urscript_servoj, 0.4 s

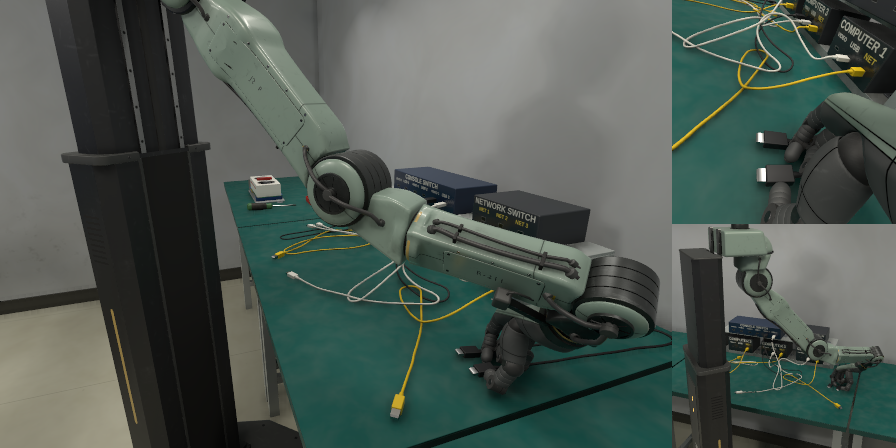R joints 6 35 46 31 -109 -98, 555 39 797, -33 -8 -94, -20 98 -1, 15, tips 23 32 128, 23 80 130, 8 52 89, -13 48 80. Torso joints 689. Base. Camera 571 -521 1211, -43 85 -30, 90 44 -2
servoj([0.1001, 0.6178, 0.8045, 0.5390, -1.8976, -1.7060])
rq_move(223)
set_thumb([0.023, 0.032, 0.128])
set_index([0.023, 0.080, 0.130])
set_middle([0.008, 0.052, 0.089])
set_ring([-0.013, 0.048, 0.080])
set_torso([0.689])
set_base([0.000, 0.000, 0.0000])

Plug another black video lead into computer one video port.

servoj([0.0995, 0.6197, 0.7930, 0.5355, -1.8896, -1.7077])
rq_move(242)
set_thumb([0.022, 0.037, 0.129])
set_index([0.024, 0.072, 0.130])
set_ring([-0.013, 0.049, 0.079])
set_base([0.000, 0.000, -0.0001])
